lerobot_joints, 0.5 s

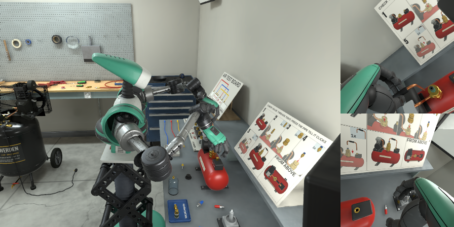R joints 79 65 -59 125 -120 104 -85, 456 -251 278, 4 16 -99, 73 -67 -8, 48, tips 15 15 124, 23 78 125, 6 78 125, -10 40 66, -22 39 60. L joints 103 21 -76 102 64 -99 77, 476 -29 344, 0 0 -100, -100 -1 0, 8, tips 16 -34 124, 24 -57 125, 6 -57 125, -10 -43 56, -22 -42 51. Torso joints 299. Base. Camera 184 -1119 818, 6 93 -37, 100 -6 0
{"right_j1.pos": 78.5, "right_j2.pos": 64.9, "right_j3.pos": -59.1, "right_j4.pos": 125.2, "right_j5.pos": -120.1, "right_j6.pos": 104.3, "right_j7.pos": -84.9, "right_grip.pos": 50, "right_thumb_x.pos": 15.3, "right_thumb_y.pos": 15.2, "right_thumb_z.pos": 124.1, "right_index_x.pos": 23.5, "right_index_y.pos": 77.9, "right_index_z.pos": 125.2, "right_middle_x.pos": 6.0, "right_middle_y.pos": 78.5, "right_middle_z.pos": 125.3, "right_ring_x.pos": -10.0, "right_ring_y.pos": 40.0, "right_ring_z.pos": 66.2, "right_little_x.pos": -21.7, "right_little_y.pos": 39.4, "right_little_z.pos": 59.7, "left_j1.pos": 102.6, "left_j2.pos": 20.6, "left_j3.pos": -75.9, "left_j4.pos": 102.3, "left_j5.pos": 64.2, "left_j6.pos": -98.6, "left_j7.pos": 76.9, "left_grip.pos": 9, "left_thumb_x.pos": 15.5, "left_thumb_y.pos": -34.1, "left_thumb_z.pos": 123.6, "left_index_x.pos": 23.7, "left_index_y.pos": -57.4, "left_index_z.pos": 125.1, "left_middle_x.pos": 6.1, "left_middle_y.pos": -57.3, "left_middle_z.pos": 124.7, "left_ring_x.pos": -10.1, "left_ring_y.pos": -43.1, "left_ring_z.pos": 55.8, "left_little_x.pos": -22.2, "left_little_y.pos": -42.2, "left_little_z.pos": 50.6, "t1.pos": 299.4, "forward.pos": 0.0, "left.pos": 0.0, "turn_left.pos": 0.0}

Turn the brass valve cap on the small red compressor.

{"right_j1.pos": 110.2, "right_j2.pos": 39.2, "right_j3.pos": -96.1, "right_j4.pos": 105.7, "right_j5.pos": -103.1, "right_j6.pos": 117.2, "right_j7.pos": -48.4, "right_grip.pos": 50, "right_thumb_x.pos": 15.3, "right_thumb_y.pos": 15.6, "right_thumb_z.pos": 124.3, "right_index_x.pos": 23.6, "right_index_y.pos": 77.7, "right_index_z.pos": 125.3, "right_middle_x.pos": 6.0, "right_middle_y.pos": 78.6, "right_middle_z.pos": 125.4, "right_ring_x.pos": -10.0, "right_ring_y.pos": 40.1, "right_ring_z.pos": 66.4, "right_little_x.pos": -21.0, "right_little_y.pos": 39.3, "right_little_z.pos": 59.6, "left_j1.pos": 99.1, "left_j2.pos": 41.6, "left_j3.pos": -71.2, "left_j4.pos": 115.9, "left_j5.pos": 68.0, "left_j6.pos": -94.5, "left_j7.pos": 65.6, "left_grip.pos": 0, "left_thumb_x.pos": 16.5, "left_thumb_y.pos": -46.7, "left_thumb_z.pos": 119.6, "left_index_x.pos": 22.4, "left_index_y.pos": -50.7, "left_index_z.pos": 122.8, "left_middle_x.pos": 5.5, "left_middle_y.pos": -51.5, "left_middle_z.pos": 121.9, "left_ring_x.pos": -10.2, "left_ring_y.pos": -43.2, "left_ring_z.pos": 55.7, "left_little_x.pos": -21.8, "left_little_y.pos": -42.3, "left_little_z.pos": 50.7, "t1.pos": 298.6, "forward.pos": -0.2, "left.pos": 0.1, "turn_left.pos": 0.0}
